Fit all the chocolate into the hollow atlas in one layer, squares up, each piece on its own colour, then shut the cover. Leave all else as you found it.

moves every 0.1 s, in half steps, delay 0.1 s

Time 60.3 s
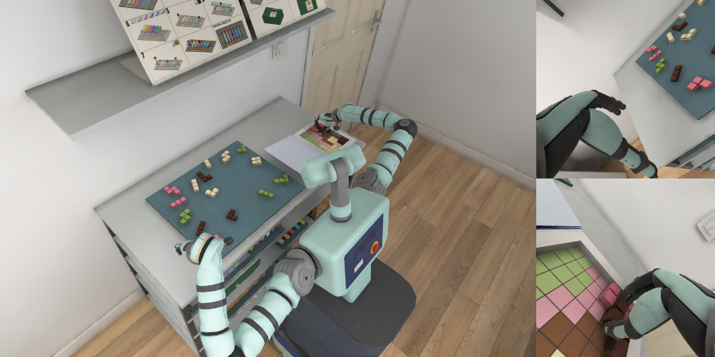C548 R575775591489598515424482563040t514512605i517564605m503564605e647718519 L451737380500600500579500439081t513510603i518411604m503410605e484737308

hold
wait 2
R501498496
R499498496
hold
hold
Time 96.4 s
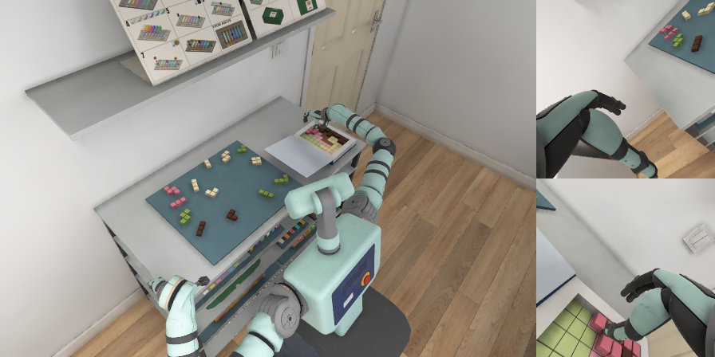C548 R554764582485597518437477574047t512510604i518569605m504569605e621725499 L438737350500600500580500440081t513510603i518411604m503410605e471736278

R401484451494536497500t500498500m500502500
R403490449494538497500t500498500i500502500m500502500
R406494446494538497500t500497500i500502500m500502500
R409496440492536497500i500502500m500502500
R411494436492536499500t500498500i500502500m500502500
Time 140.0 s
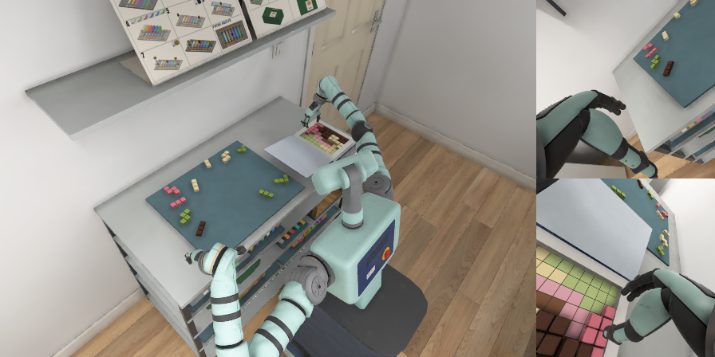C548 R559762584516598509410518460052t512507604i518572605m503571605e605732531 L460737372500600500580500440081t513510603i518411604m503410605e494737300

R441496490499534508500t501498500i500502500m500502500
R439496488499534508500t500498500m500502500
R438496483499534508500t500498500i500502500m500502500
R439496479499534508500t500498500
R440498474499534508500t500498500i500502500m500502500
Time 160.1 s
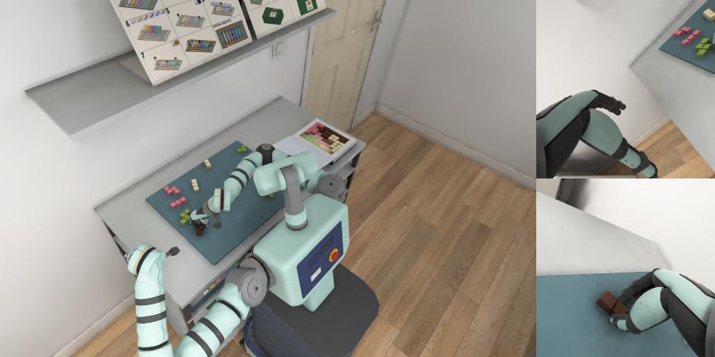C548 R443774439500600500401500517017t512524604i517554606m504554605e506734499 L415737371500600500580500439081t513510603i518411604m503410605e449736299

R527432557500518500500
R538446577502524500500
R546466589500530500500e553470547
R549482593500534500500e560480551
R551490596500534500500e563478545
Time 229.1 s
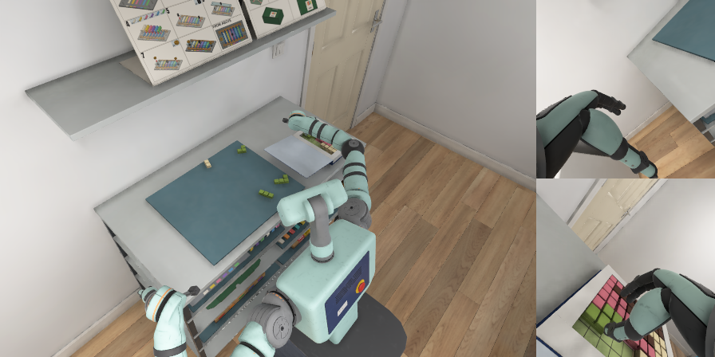C548 R558766575515597520562475574045t513511604i518568605m503568605e595728500 L433737343500600500580500440081t513510603i518411604m503410605e466737271

R462474414493472505500i500499500m500499500
R458486410491470505500i500500501m501500500
R457494408489468504500t500505500i500497500m500499500
R457496408489468504500t500502500i500498500m500499500
R457496408489468504500t500503500i500498500m500498500
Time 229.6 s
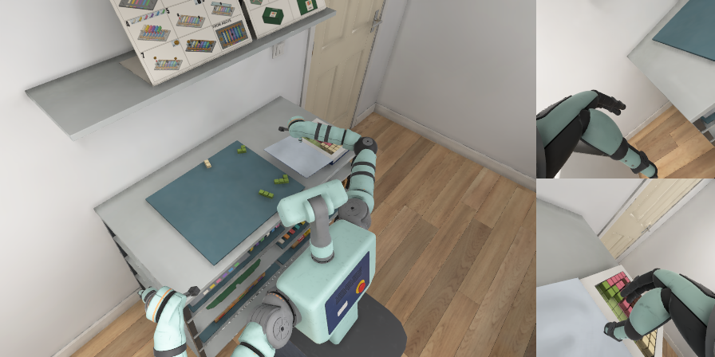C548 R546762550506598517538482591040t513514605i518566605m503567605e605723497 L433737343500600500580500440081t513510603i518411604m503410605e466737271

R457498408488468502500t500499500m500500501
R457498408488470502500t500499500m500499500
R455498407489470502500
R455498407489468502500
R457498408488468500500
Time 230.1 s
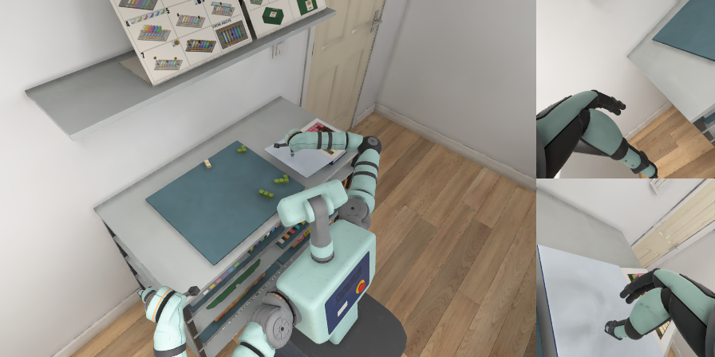C548 R533762525501600509510491599040t513513605i518565605m503565605e606722496 L433737343500600500580500440081t513510603i518411604m503410605e466737271

R457498408488468500500e475490504
R456500411488468500500t500501500e471492505
R464512427490474500500
R474528447492482499500
R487536471496490499500
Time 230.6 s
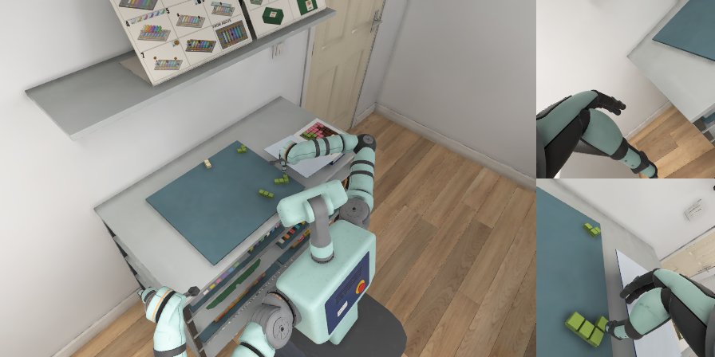C548 R522766504500600501485499599039t513514605i518565605m503565605e599721498 L432737343500600500580500440081t513510603i518411604m503410605e466737272

R498536489
R503522496
hold
hold
R502496500
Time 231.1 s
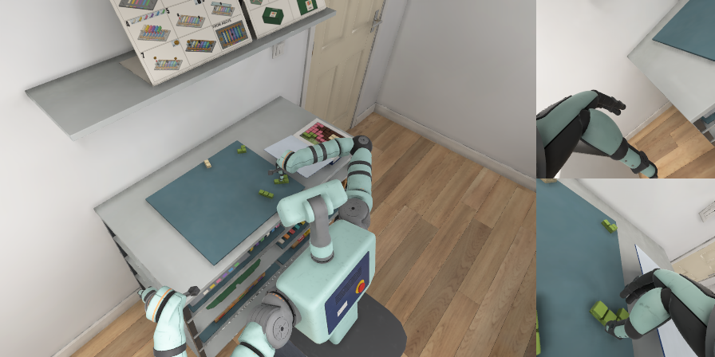C548 R521771503500600500483500599039t513514605i518565605m503565605e598723498 L433737343500600500580500440081t513510603i518411604m503410605e466737271

R502500500t500503500i500497500m500497500
R502516500t500505500i500495500m500495500
R502532502i500495500m500495500
R502532500t500501500i500499500m500498500
R502526498t500504499i500497499m500499499
R502516500t500501500i500498500m500498500
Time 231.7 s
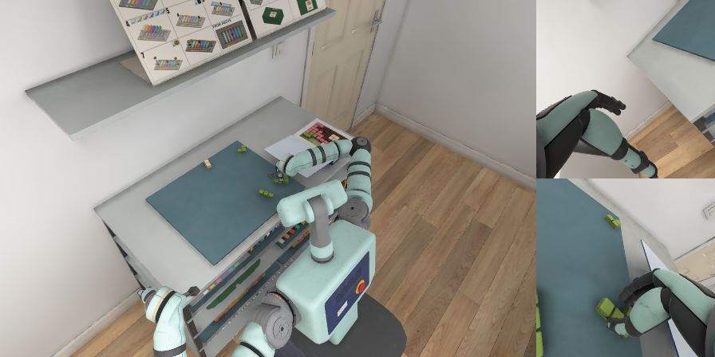C548 R521778503500600500483500599030t513518605i518560605m503560605e598727499 L433737343500600500580500440081t513510603i518411604m503410605e466737271

R502508500t500502500m500499500
Rt500503500i500498500m500499500
Rt500501500i500499500
Rt500502500i500498500m500498500
Rt500504500i500496500m500496500
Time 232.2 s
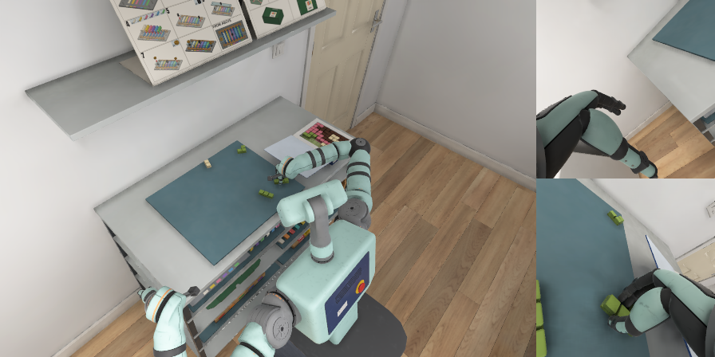C548 R521780503500600500483500599025t513521604i518557605m504559605e598727499 L433737343500600500580500440081t513510603i518411604m503410605e466737271

Ri500495500
Rt499504500i500495500m500496500
Rt499499500i500501500m500496500
Rt500499500i500501500m500496500
Rt500503499i500497499m500501500
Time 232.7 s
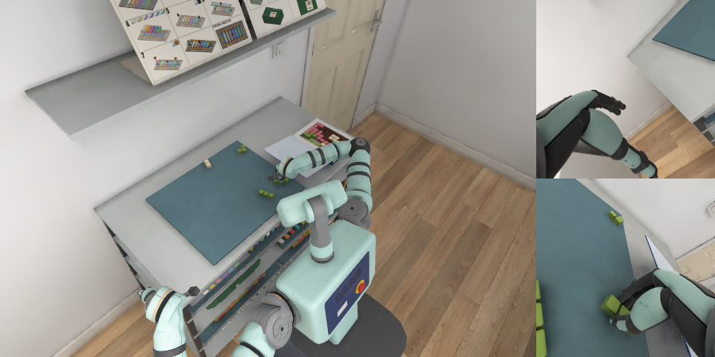C548 R521780503500600500483500599020t512522605i518555606m504553605e598727499 L433737343500600500580500440081t513510603i518411604m503410605e466737271

Rt501507499i500494499m500501500
Ri500495499
Rm500499499
hold
hold
R491478494m500499500
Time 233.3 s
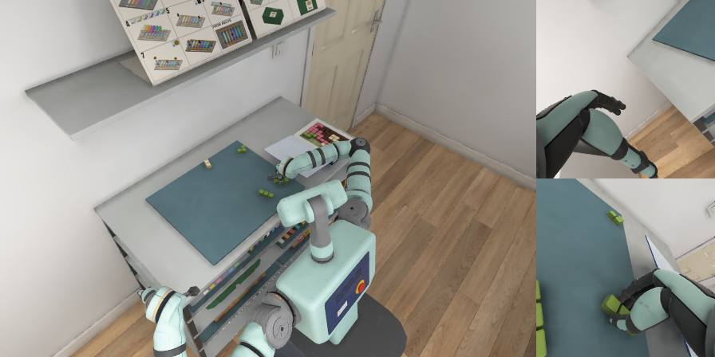C548 R521779503500600500483500599018t513524605i518553605m503555605e598727499 L433737343500600500580500440081t513510603i518411604m503410605e466737271

R482464489
R478486486
R482514489500502500500
R489520494
R498512498t500504499i500497499
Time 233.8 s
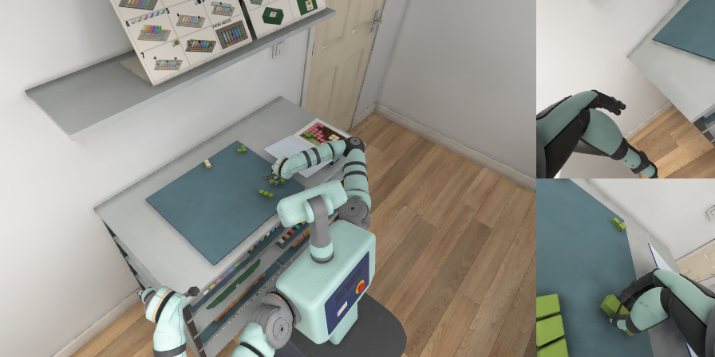C548 R516779501500600500484500599018t513524605i518553605m503555605e591728500 L432737343500600500580500440081t513510603i518411604m503410605e466737271

Rt500501500i500499500m500499500
Rt500499500i500501500m500501500
R502498498t500499500i500501500m500502500
Rt500498500i500502500m500503500
R502498500t500498500i500503500m500503500
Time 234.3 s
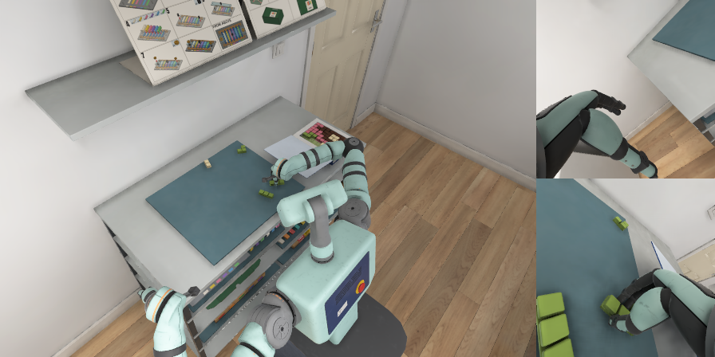C548 R516780501500600500484500599022t512521605i518555606m503557605e591728500 L432737343500600500580500440081t513510603i518411604m503410605e466737271

Rt500497500i500503500m500503500
Ri500503500
hold
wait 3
R502476498500496500500i500501500
R502456498500492500500t500499500i500502500m500502500
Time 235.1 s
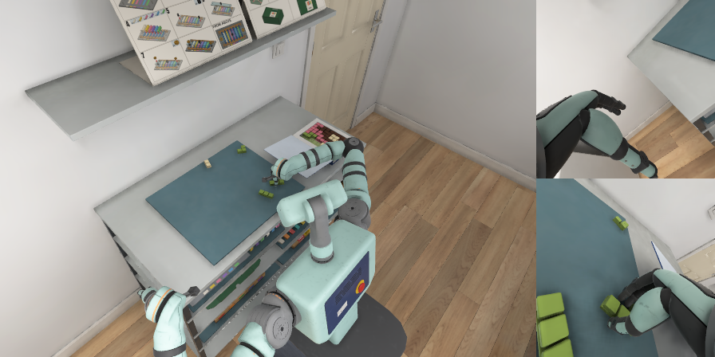C548 R516779501500600500483500599028t512519605i518559606m503559605e592727500 L432737343500600500580500440081t513510603i518411604m503410605e466737271

R502460498500482500500t500496500i500504500m500504500
R502474500500470500500t500499500i500501500m500502500
R504484501500466502500t500494500i500506500m500506500
R504488501500464502500t500498500i500501500m500501500
R502492500502464500500t500493500i500506500m500506500
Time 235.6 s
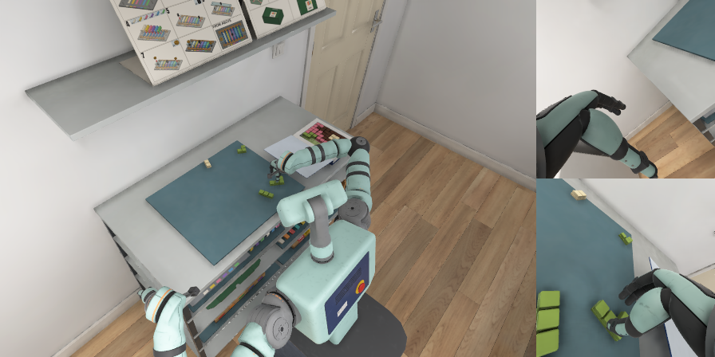C548 R516772501500600500460500592036t512515605i518564606m503564605e600726499 L433737343500600500580500440081t513510603i518411604m503410605e466737271

R502494498502464500500t501499500i500501500m500501500
R504494499500464500500t501494500i500506500m500506500
R504494501498464500500t500499500i500502500m500501500
R504496501500464500500t500493500i500507500m500506500
R504498499500464502500t500498500i500502500m500502500
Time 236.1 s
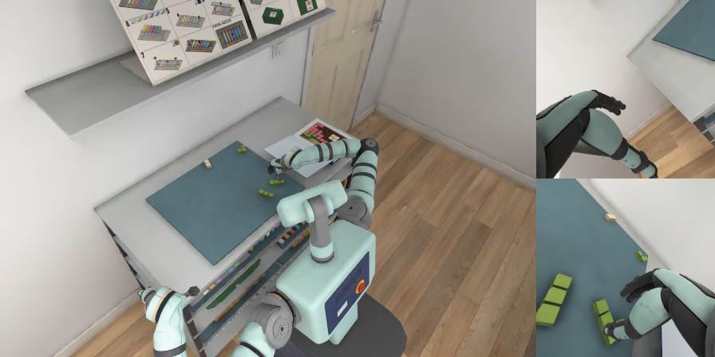C548 R517771501500600500429500570048t513509605i518570606m503569605e608726496 L433737343500600500580500440081t513510603i518411604m503410605e466737271

R502498498500464502500t500493500i500506500m500507500
R502498498500464500500t500496500i500503500m500504500
R504496499498464500500t500491500i500508500m500508500
R504498499498464500500t500496500i499504500m500504500
R504498501500464500500t500492500i499508500m500508500
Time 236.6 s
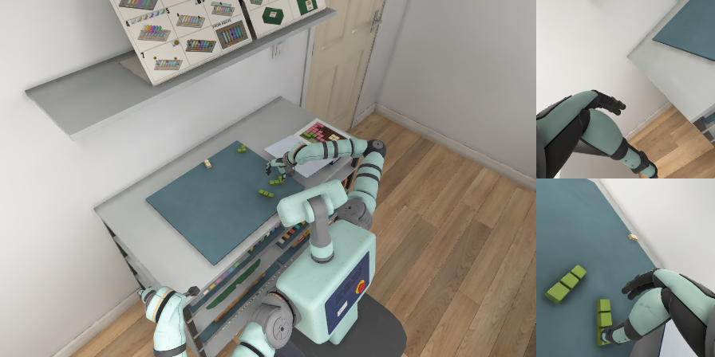C548 R517771501500600499409500542066t513500605i518578606m503578605e613725494 L433737343500600500580500440081t513510603i518411604m503410605e466737271

R504498501500464500500t500492499i500508499m500509500
R504496499500464500500t500493499i500507499
R502496498502464500500
R502498498502464500500
R504498499500464500500
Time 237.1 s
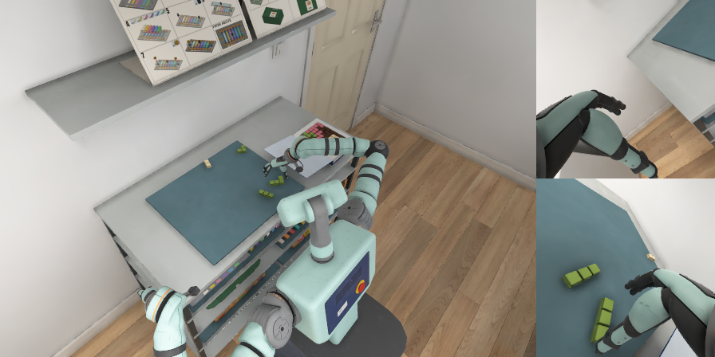C548 R517771501500600500401500511081t512492604i518587605m503587605e614726494 L433737343500600500580500440081t513510603i518411604m503410605e466737271

R504498499498466500500
R504498499500470500500
R504496499500476500500
R504496499500484500500
R502498498500492500500
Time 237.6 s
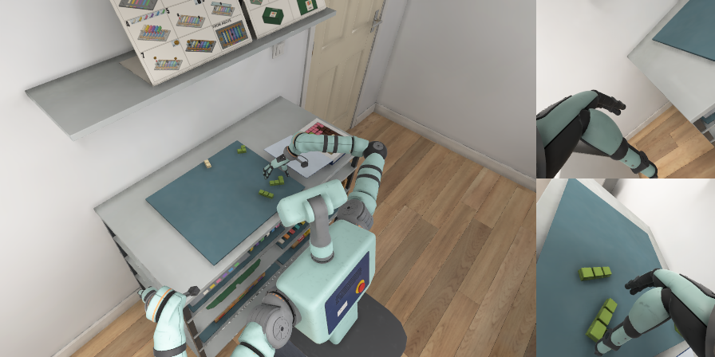C548 R518771501500600499402500482081t512492604i518587605m503587605e613727495 L433737343500600500580500440081t513510603i518411604m503410605e466737271

hold
hold
hold
hold
R504518499502500500500t500506501i500496501m500495500
R504536499
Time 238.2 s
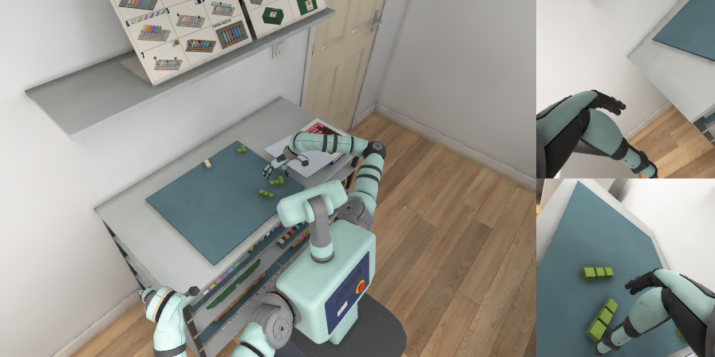C548 R518773500500600500402500481080t513493604i518586605m503586605e613728495 L433737343500600500580500440081t513510603i518411604m503410605e466737271

R504532499t500505500i500496500m500495500
R502524498i500497500m500497500
R502516498t500503500i500499500m500499500
R502508498t500499500m500499500
Rt500499500i500499500
